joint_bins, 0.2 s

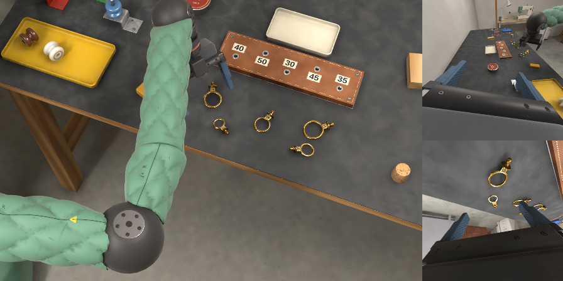R joints 82 41 -91 96 -118 109 -37, 834 -293 75, 5 -53 -85, 100 1 6, 110. L joints 30 9 9 111 66 -85 129, 828 211 233, 54 -80 -24, -83 -48 -29, 110. Torso joints 615. Camera 455 -925 1301, 24 39 -89, 84 -54 -1

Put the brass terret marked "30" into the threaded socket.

134 128 119 124 129 132 125 255 128 128 128 128 128 128 128 255 128
